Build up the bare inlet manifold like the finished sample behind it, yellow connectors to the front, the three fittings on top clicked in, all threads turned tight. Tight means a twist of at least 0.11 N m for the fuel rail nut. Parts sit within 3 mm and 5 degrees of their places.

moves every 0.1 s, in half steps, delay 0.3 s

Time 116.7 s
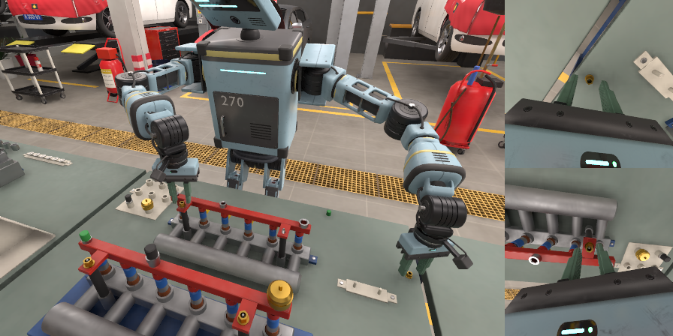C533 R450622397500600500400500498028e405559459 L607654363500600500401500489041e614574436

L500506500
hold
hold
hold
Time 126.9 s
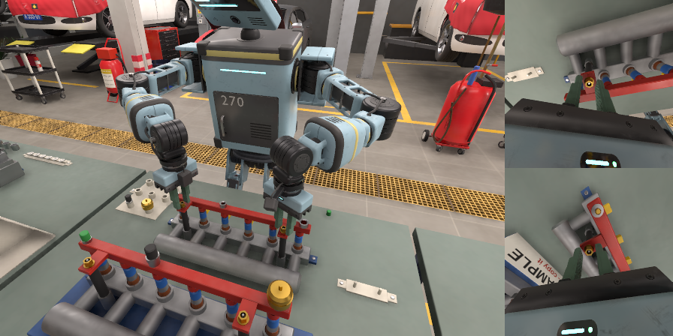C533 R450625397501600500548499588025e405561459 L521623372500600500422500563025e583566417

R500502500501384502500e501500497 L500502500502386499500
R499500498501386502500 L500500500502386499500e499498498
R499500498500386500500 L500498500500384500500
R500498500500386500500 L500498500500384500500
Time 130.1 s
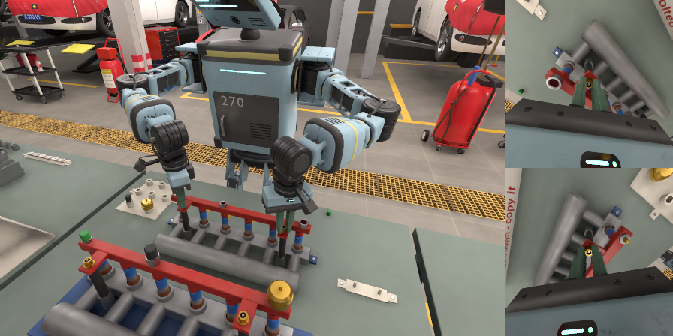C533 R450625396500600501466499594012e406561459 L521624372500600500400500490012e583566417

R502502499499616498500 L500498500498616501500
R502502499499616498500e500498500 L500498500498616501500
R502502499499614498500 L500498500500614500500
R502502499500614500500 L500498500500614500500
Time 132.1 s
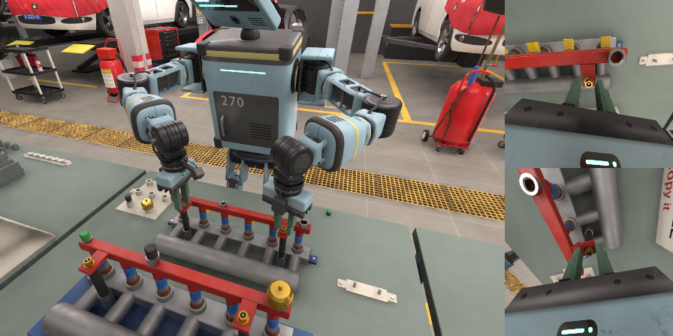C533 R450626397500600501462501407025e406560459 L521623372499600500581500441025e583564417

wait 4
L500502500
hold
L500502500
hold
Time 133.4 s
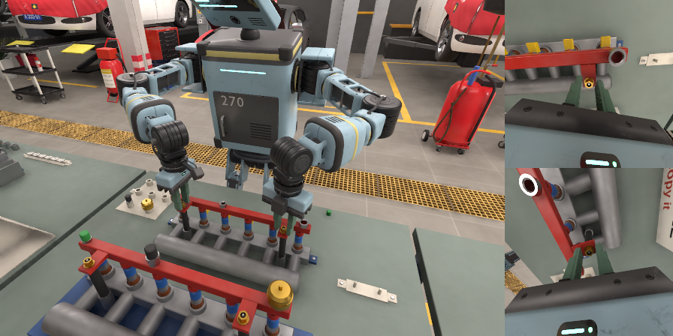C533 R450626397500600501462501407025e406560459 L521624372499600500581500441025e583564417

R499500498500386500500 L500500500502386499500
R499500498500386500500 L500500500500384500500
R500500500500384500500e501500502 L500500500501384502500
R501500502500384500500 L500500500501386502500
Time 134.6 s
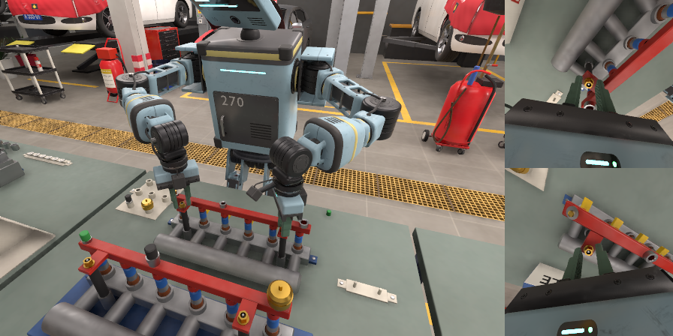C533 R450625396500600500587500549025e405560459 L521624372500600500473500596025e583565417

R500502500500386500500e500500500 L500502500502386499500
R499500498500384500500 L500502500502384499500
R500498500498384501500 L500500500500384500500
R501500502500386500500 L500500500500386500500
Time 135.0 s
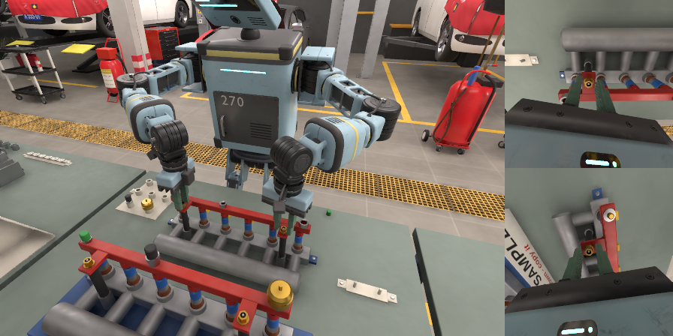C533 R450626397501600500521499598025e406561459 L521624372500600500410500544025e583566417

R500500500501386502500e500496500 L500500500501386502500e502498499
R500500500500386500500 L500500500501386502500
R500500500500386500500 L502498499502386499500
R500500500500386500500e500498500 L500498500502384499500
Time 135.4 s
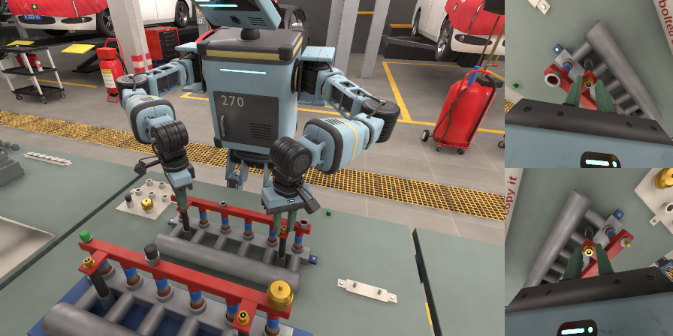C533 R450626397501600500440500580025e405562459 L521624372500600500408500461025e583567417

R500500500500388500475 L498500501500388500475
R499500498500414500500 L500502500500422500500
R500500500500450500500 L502500499500464500500
R500500500500478500500 L500500500500488500500
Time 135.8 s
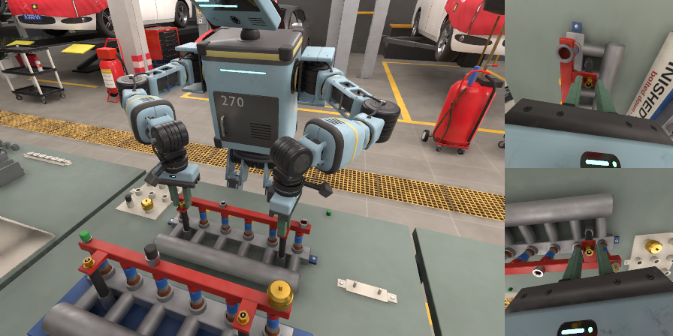C533 R450626397500600500400500507025e405561459 L521624372500600500469500405025e583567417

hold
hold
R500500500500548500500 L500500500500550500500
R500500500500594500500e500496500 L500500500500600500500
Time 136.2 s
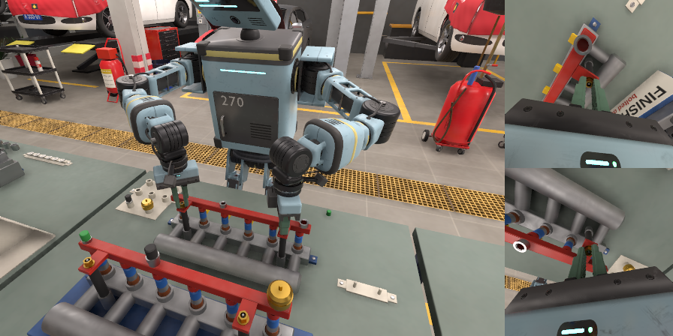C533 R450626396500600500407500464012e405561459 L521624372500600500506500400012e583568417

R500500500500612500500 L500500500500620500500
R500500500500614500500 L500500500500620500500
R500500500500614500500e500496500 L500500500498620501500
R500500500500614500500 L500500500498620501500
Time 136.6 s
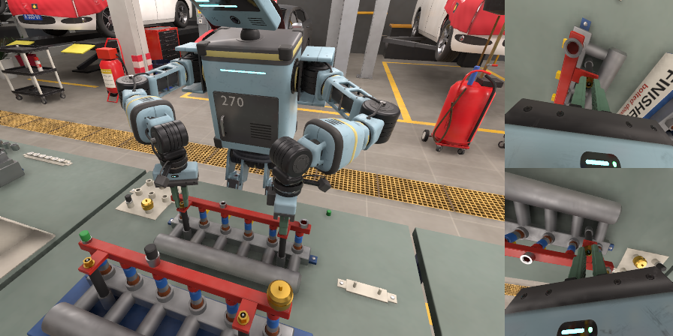C533 R450626396500600500400500497012e405561459 L521624372500600500471500404012e583568417

R502500499500616500500 L500500500497620499500
R502500499500614500500e502498499 L500500500497620499500e500490500
R502500499500612500500 L499500498498618501500
R502500499500610500500 L499500498500616500500
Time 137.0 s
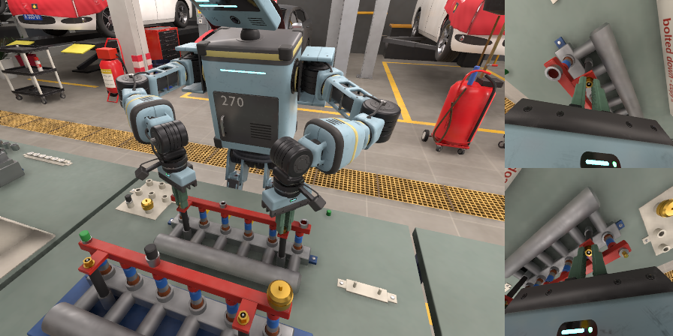C533 R450626396500600500432500573012e405561459 L521624372500600500407500463012e583567417

R502500499500610500500e500496500 L499500498500614500500
R502500499500610500500 L499500498498614501500
R502500499500608500500 L497500499498614501500
R502500499500608500500e502498499 L497500499498616501500
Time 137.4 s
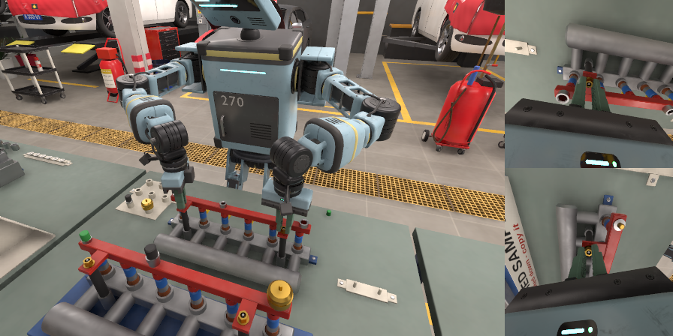C533 R450626397500600500508500600012e405561459 L521624372500600500412500548012e583566417

R502500499500610500500 L498500501498616501500
R502500499500610500500 L498500501500614500500
R502500499500608500500e502498499 L498500501500614500500
R501500497500608500500 L498500501500614500500
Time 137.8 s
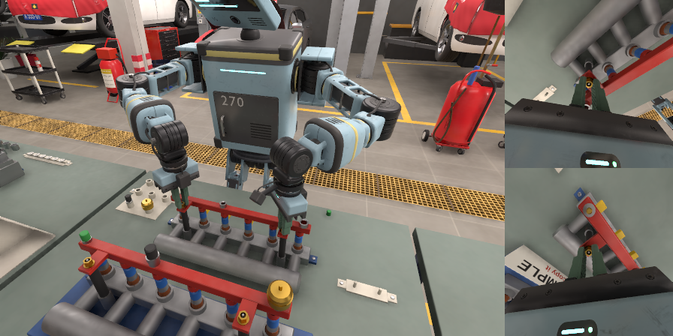C533 R450626397500600500578500563012e405561459 L521624372500600500478500597012e583566417

R501500497498610501500 L498500501498614501500
R499500498498610501500e500496500 L498500501498616501500e500492500
R499500498498610501500 L498500501500616500500
R499502498497610499500 L498500501500614500500
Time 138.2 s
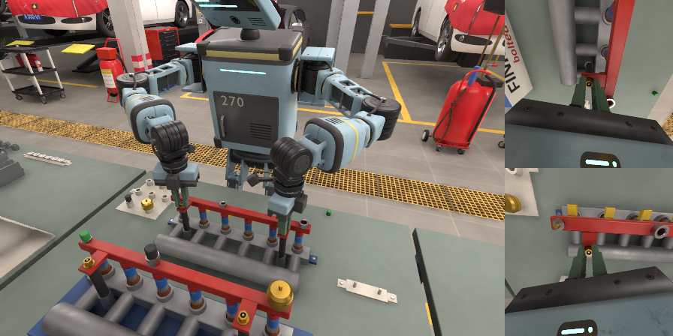C533 R450626397500600501599500487012e406560459 L521624372500600500558500581012e583565417

R499502498497608499500e500496500 L499500503500614500500
R500502500500608500500 L499500503497614499500
R500502500500610500500 L501500502498602501500
R500502500500612500500 L501500502500560500500
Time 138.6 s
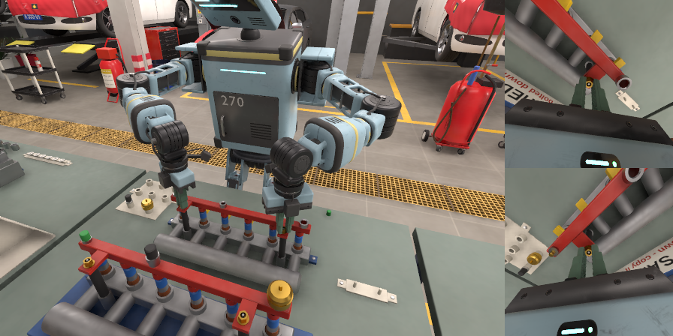C533 R450626397500600500558500419012e406560459 L521624372500600500600500510012e583564417

R500500500500600500513e499496498 L501500502500520500513
R500500500500560500500 L501500502500504500500
R500500500500522500500
L499498498500502500500
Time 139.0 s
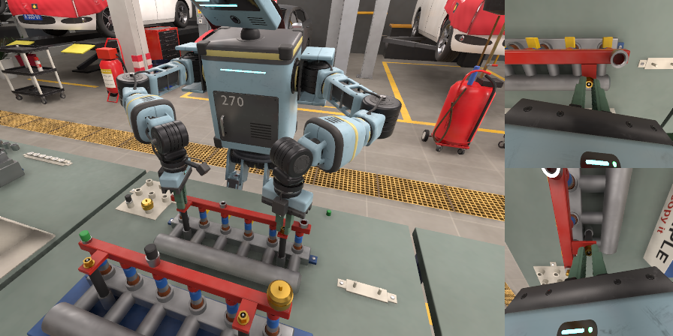C533 R450626396500600500481500402012e406560459 L521624372500600500583500445012e583564417

hold
R500502500500500500500
hold
R500500500
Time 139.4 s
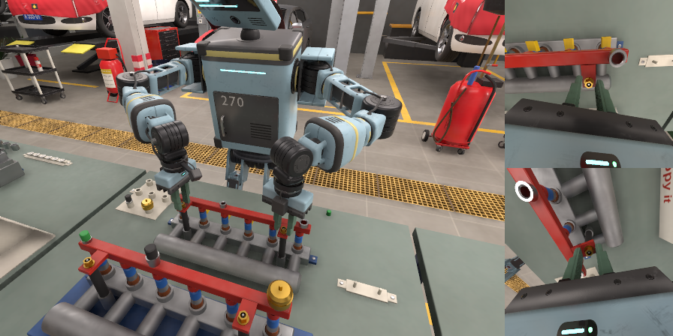C533 R450626396500600500455500411025e406559459 L521624372500600500582500443025e583564417

hold
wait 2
R500500500500452500500 L500500500500450500500
R500500500500402500500 L500500500502402499500
R500500500500382500500e498500501 L500500500502384499500
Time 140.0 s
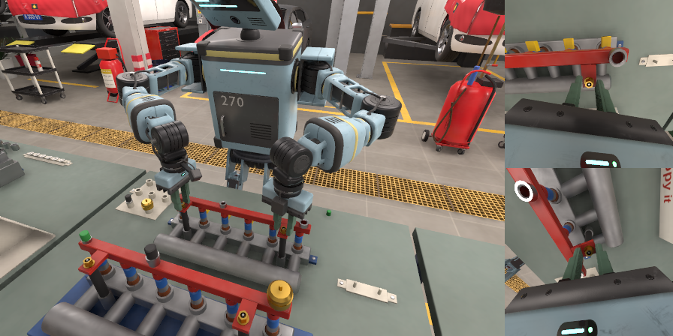C533 R450626396500600500455501411025e406559459 L521624372500600500582500443025e583564417

R500500500500380500500 L500500500500384500500e500496500
R500500500500380500500 L501500502500384500500
R500500500500382500500 L500498500501382502500
R498502501500382500500e500500500 L500502500501382502500
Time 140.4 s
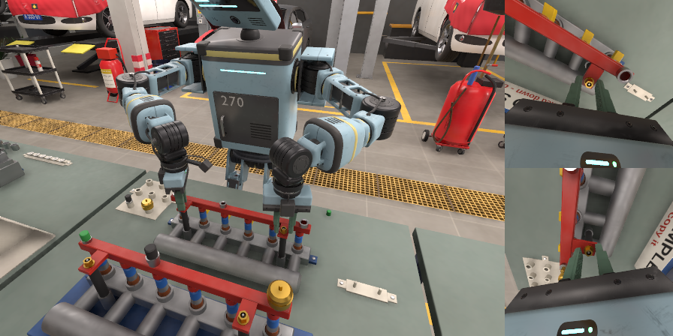C533 R450626396500600500521500402025e406560459 L521624372500600500600500507025e583565417

R500500500500380500500 L500500500500382500500
R500498500500380500500 L500500500500382500500
R500502500501380502500e502502499 L500502500503382501500
R499500498500382500500 L502500499501384502500
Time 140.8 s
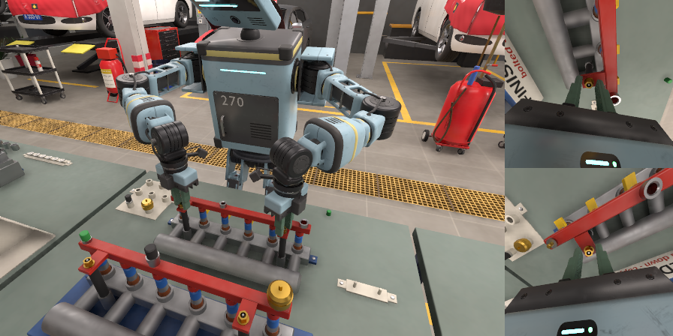C533 R450626396500600500589500455025e405560459 L521624372500600500559500581025e583565417

R502498499500382500500 L500498500500384500500
R501502502500380500500e500500500 L500500500500382500500e499496498
R500500500500380500500 L498500501500382500500
R499498498500380500500 L500498500500382500500
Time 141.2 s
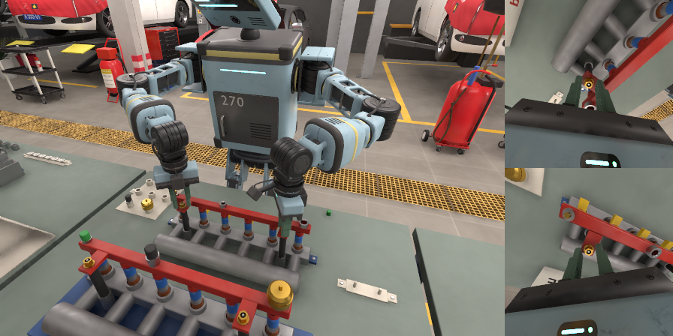C533 R450626396500600500592500540025e406561459 L521624372500600500476500597025e583566417

R500500500500380500500e502498499 L500500500503382501500
R500500500500382500500 L500500500501384502500
R500500500498382501500 L500500500500384500500
R501502502500380500500 L500502500502382499500
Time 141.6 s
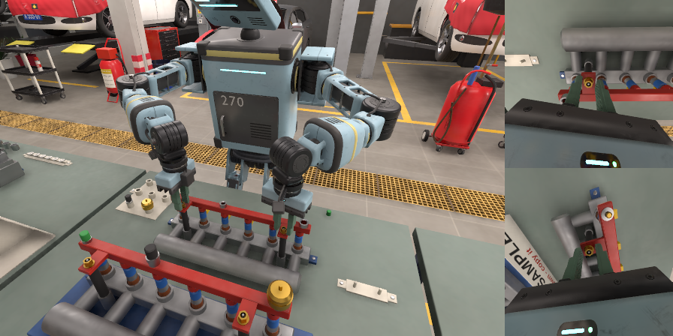C533 R450626396501600500526499597025e405561459 L521624372500600500410500544025e583566417

R500500500501380502500e499496498 L500502500503382501500
R500500500501380502500 L500500500500382500500
R500500500500380500500 L502500499500382500500e500498500
R499498498499382498500 L500496500500384500500
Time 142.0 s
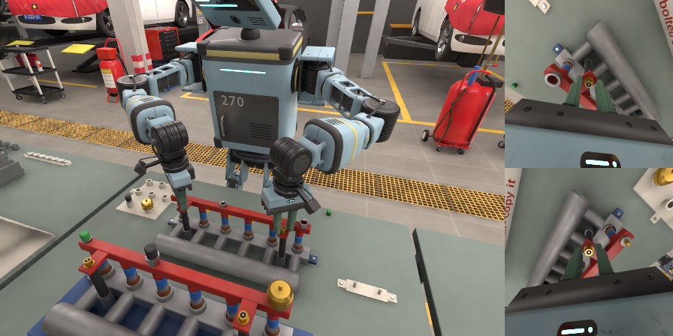C533 R450626397501600500442500581025e405562459 L520624372500600500409500460025e583567417

R497500499500390500475 L500498500500390500475
R501504502500428500500e500498500 L500504500502428499500
R502500499500470500500 L499500498501472502500
L500500500501494502500
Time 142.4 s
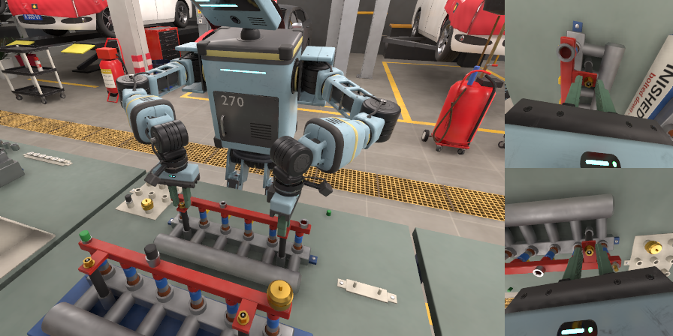C533 R450626396500600500400500507025e406561459 L521624372500600499471499404025e583567417

hold
hold
hold
hold
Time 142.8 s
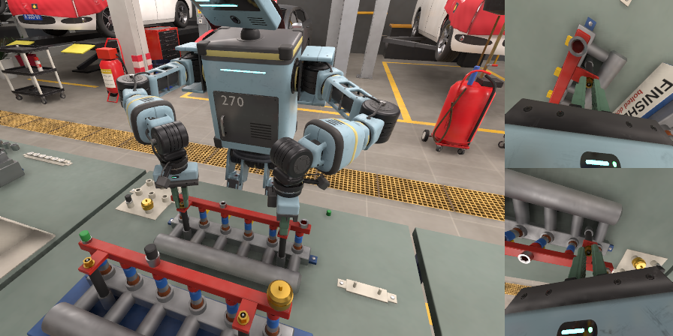C533 R450626397500600500401500484012e406561459 L521624372500600500494500400012e583568417

R500498500500548500500 L500500500500550500500
R500498500500598500500 L500500500499598498500
R500498500500618500500e498496501 L500500500497616499500
R500498500498620501500 L500500500498618501500
R500498500498620501500 L500500500498618501500
R500498500500620500500e500498500 L500500500498618501500
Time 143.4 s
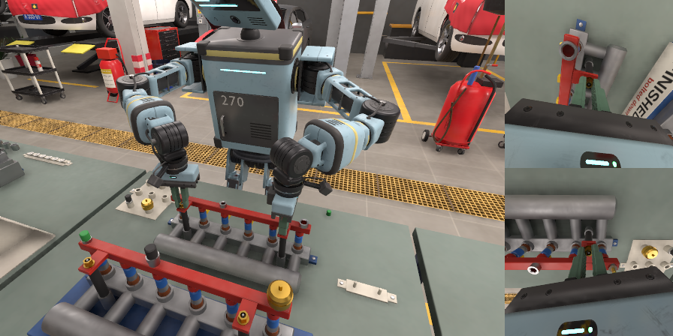C533 R450626397500600501402500519012e406562459 L521624372500600500459500409012e583568417

R500498500500618500500 L500500500498618501500
R500498500500618500500 L500500500498618501500
R500498500500620500500e500496500 L500500500498618501500e500490500
R500498500500620500500 L500500500498618501500
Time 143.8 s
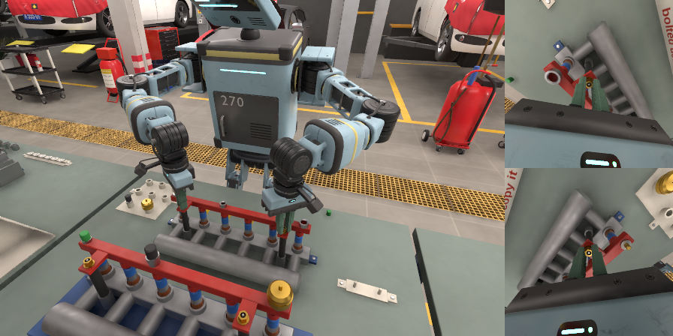C533 R450626397500600500453500588012e405561459 L521624372500600500404500472012e583567417

R500498500500620500500 L500500500498618501500
R500498500500620500500e500496500 L500500500498618501500
R500498500498620501500 L500500500498618501500
R500498500498620501500 L498500501498618501500
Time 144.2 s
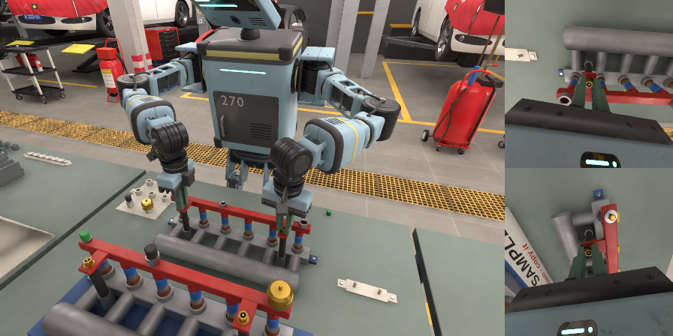C533 R450626397500600501539499592012e406561459 L521624372500600500417500556012e583566417

R500498500500618500500e500496500 L498500501498618501500
R500498500500618500500 L498500501498618501500
R500498500500620500500 L498500501498618501500
R500498500498620501500e500496500 L498500501498618501500
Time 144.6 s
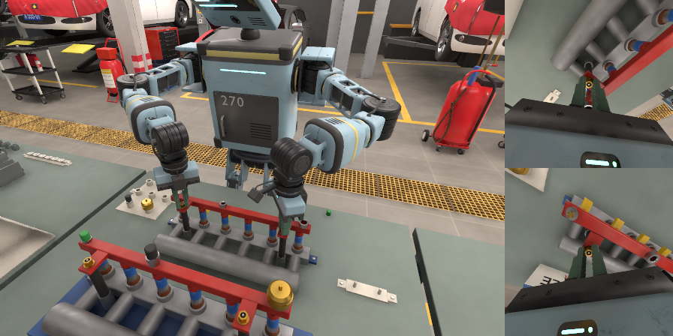C533 R450626396500600500596500528012e406561459 L521624372500600500490500600012e583566417

R500498500498620501500 L498500501498618501500
R502498499498620501500e500494500 L498500501497618499500
R500498500499620498500 L498500501497618499500
R500498500499618498500 L500500500500618500500
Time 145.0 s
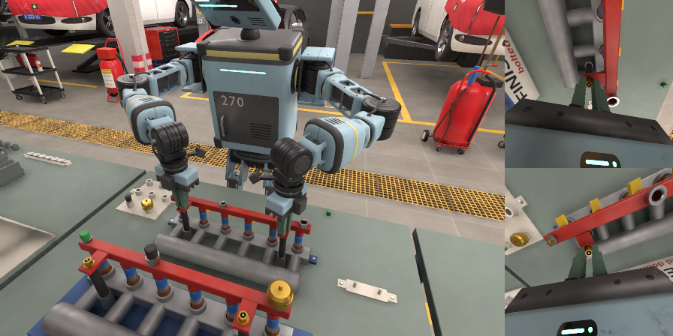C533 R450627396500600501582500443012e406561459 L521624372500600500570500571012e583565417

R500498500500618500500e502494499 L500500500500618500500e500492500
R500498500500612500513 L500500500500610500513
R500498500500572500500 L500500500500572500500
R500498500500530500500 L500500500500530500500
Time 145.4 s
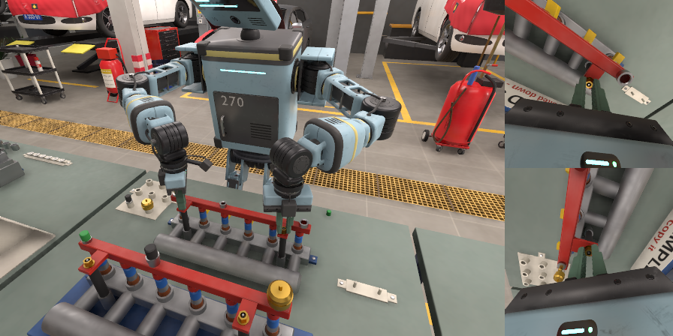C533 R450627397500600500508500400012e405561459 L521624372500600500600500492012e583565417

hold
hold
hold
hold
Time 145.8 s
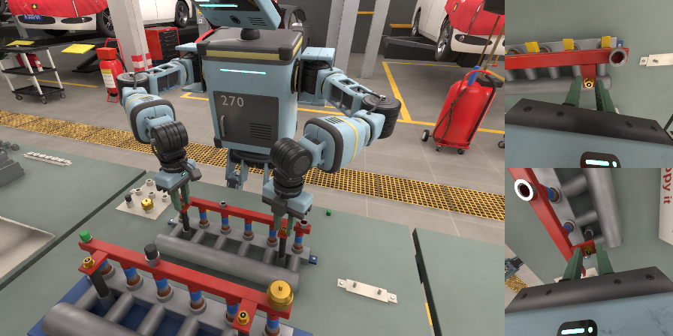C533 R450626396501600500455501411025e406560459 L521624372500600500581500441025e583564417

R500500500500452500500 L500500500500452500500
R500500500500406500500e500498500 L500500500500406500500
R500500500500388500500 L501500502500388500500
R500500500500386500500 L501500502500386500500
R500500500500384500500e500500500 L500500500500384500500
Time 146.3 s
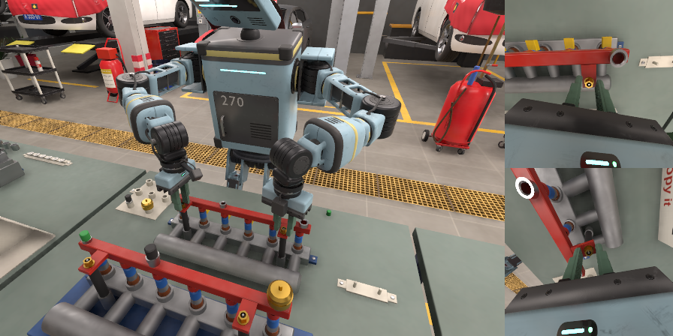C533 R450626396501600500467501406025e406560459 L521624372500600500588500452025e583564417

R500500500500386500500 L500500500501384502500
R500498500498386501500 L500500500501386502500
R500500500500386500500e500500500 L502500499502386499500e500496500
R500500500500386500500 L500498500502386499500
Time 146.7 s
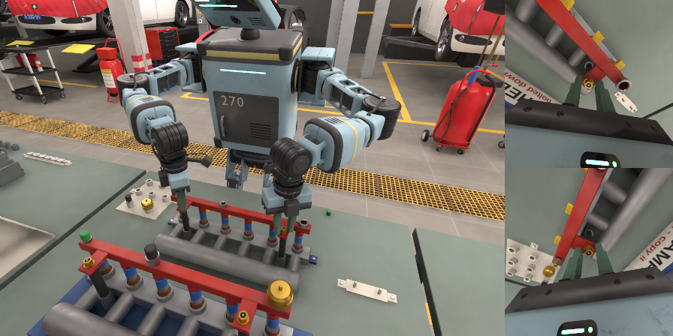C533 R450627396501600500549500413025e406560459 L521624372500600500594500534025e583565417

R500500500500384500500 L499498498500384500500
R500502500501384502500e502500499 L500502500500384500500
R500500500500386500500 L500500500501386502500
R502498499500386500500 L500500500501386502500
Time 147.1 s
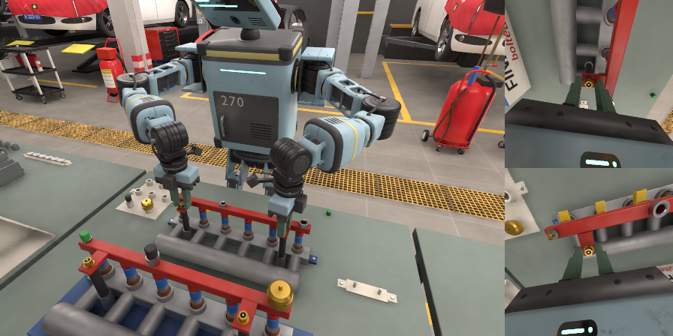C533 R450626396501600500598499478025e405560459 L521624372500600500537500593025e583565417

R500500500500386500500e501500502 L500500500500386500500
R500498500500386500500 L500500500500386500500
R499498498500386500500 L500498500500384500500
R500502500500386500500e500500500 L501502502502384499500
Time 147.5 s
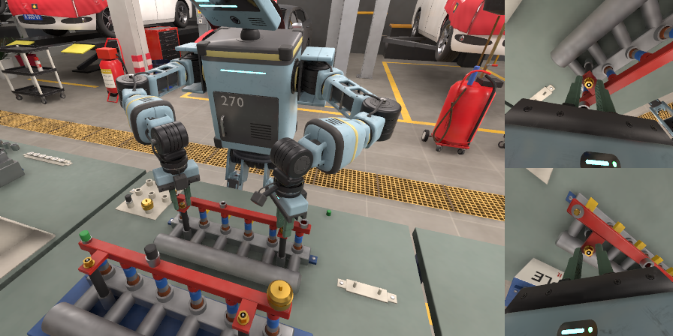C533 R450626397500600500580499560025e405561459 L521624372499600500454500589025e583566417

R500500500498384501500 L498500501503386501500
R498498501498384501500 L500500500501386502500e500496500
R500500500500386500500 L500500500500386500500
R500500500501386502500e502498499 L499498498500386500500
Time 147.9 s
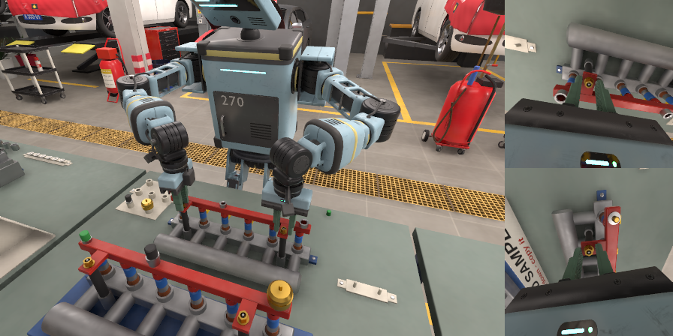C533 R450626396501600501508499600025e406561459 L521624372500600500403500523025e583567417

R500502500501386502500 L500502500502384499500
R500500500500386500500 L500500500502384499500
R500498500500386500500e500498500 L500498500500386500500
R500500500500388500475 L500500500500388500475
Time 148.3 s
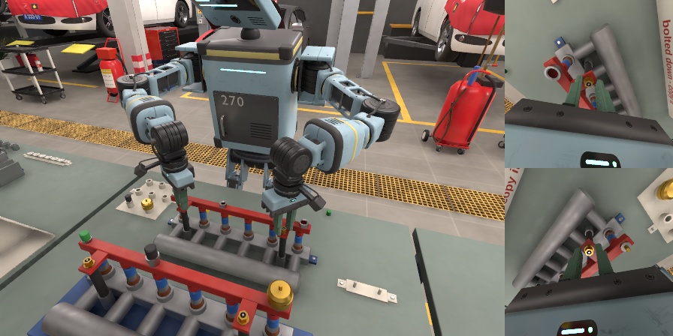C533 R450626397500600500430500572025e406561459 L521624372500600500418500443025e583567417

R502500499500422500500 L500500500500416500500
R500502500500466500500 L500500500501450502500
R500502500500490500500 L500500500501478502500
hold
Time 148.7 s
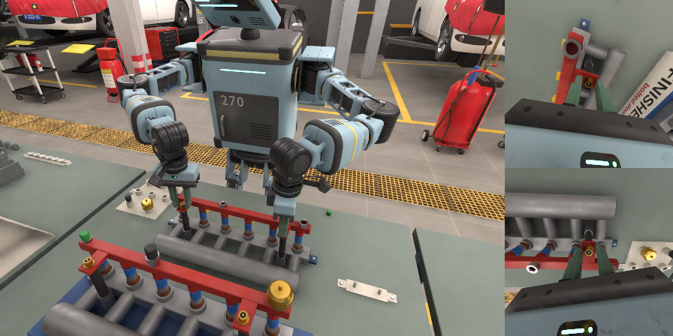C533 R450626396500600500400500496020e406561459 L521624372500600500489500401024e583568417

hold
hold
hold
R500502500500546500500e499496498 L500500500500550500500
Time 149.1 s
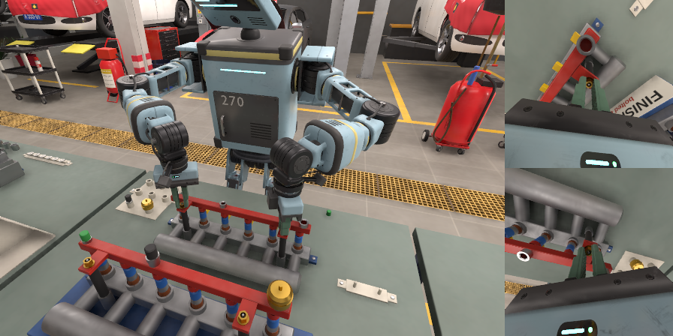C533 R450626396500600500402500480012e406562459 L521624372500600500512500401012e583568417

R500502500500592500500 L500500500499598498500
R500502500500610500500 L500500500499618498500
R500502500500612500500e500498500 L500500500498620501500e500490500
R500502500500612500500 L500500500498620501500
R502502499500612500500 L500500500498620501500
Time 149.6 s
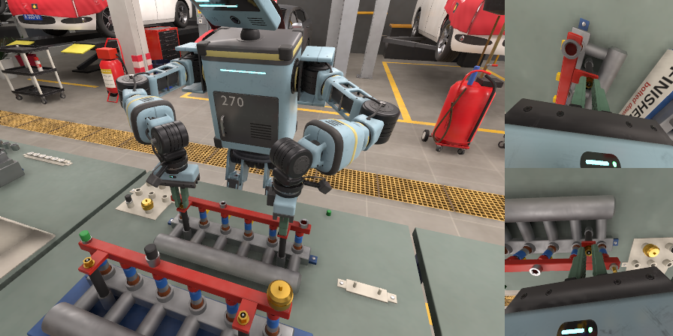C533 R450626396500600500402500522012e405561459 L521624372500600500467500406012e583568417

R502502499500612500500e500498500 L500500500497620499500
R502502499500612500500 L500500500497620499500
R502502499500612500500 L500500500500620500500
R502502499500612500500e501498502 L500500500500620500500
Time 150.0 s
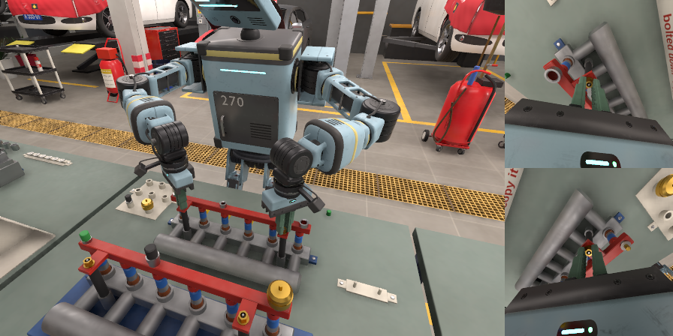C533 R450626396500600500450500587012e406561459 L521624372500600500406500467012e583567417

R502502499498610501500 L500500500500620500500
R502502499498610501500 L500500500500620500500
R502502499499612498500e500500500 L500500500498620501500
R502502499499612498500 L498500501498620501500
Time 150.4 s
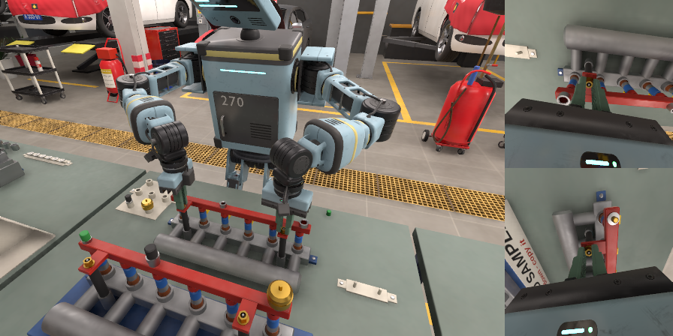C533 R450626397500600501531499595012e406561459 L521624372500600500415500553012e583567417

R502502499499610498500 L498500501498620501500
R501502497498610501500e500498500 L498500501500620500500
R501502497498612501500 L498500501499622498500
R501502497497612499500 L498500501497622499500e499490498
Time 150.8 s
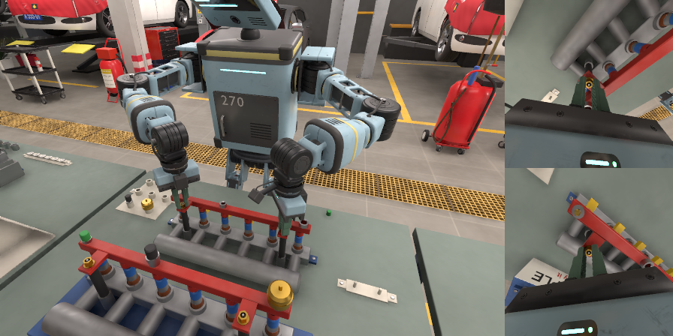C533 R450626397500600501591500542012e406561459 L521624372500600500487500599012e583566417

R501502497497610499500 L498500501500620500500
R501502497499610498500e500496500 L498500501500612500500
R499502498499612498500 L498500501500572500500
R499502498500606500500 L500500500500530500500
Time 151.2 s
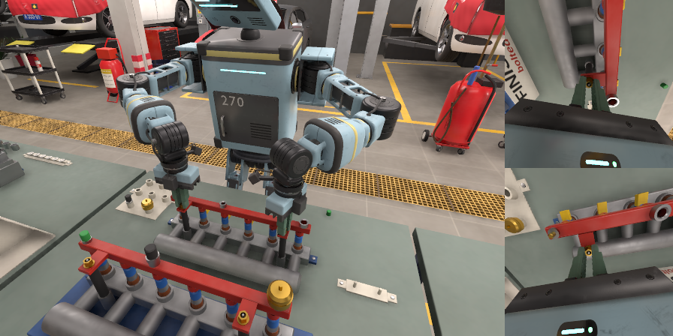C533 R450626397500600500592500462012e406561459 L521625372500600500569500572012e583565417

R500502500500570500500
R500502500500530500500 L499500498500504500500
L499500498498504501500
hold
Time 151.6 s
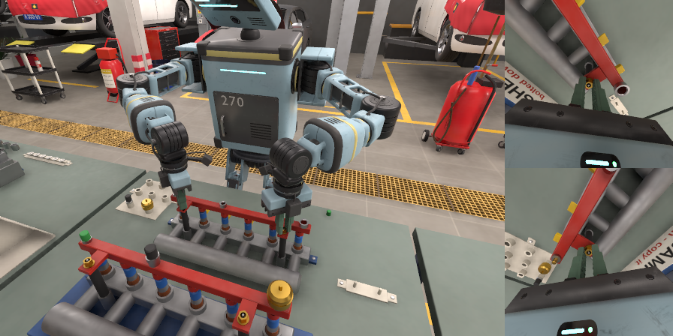C533 R450626397500600501541500409013e406561459 L521625372500600500593500537013e583565417

hold
R500502500500502500512 L499500498500502500512
hold
hold
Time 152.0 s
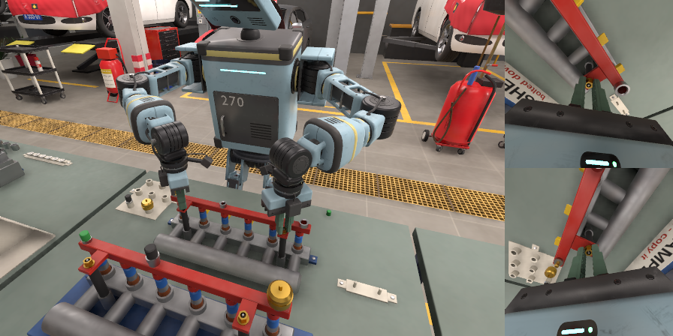C533 R450626397500600500535500407013e406561459 L521625372500600500593500536013e583565417

hold
R500498500 L503498501
R500488500 L503490501
R500478500 L501480502500500500515
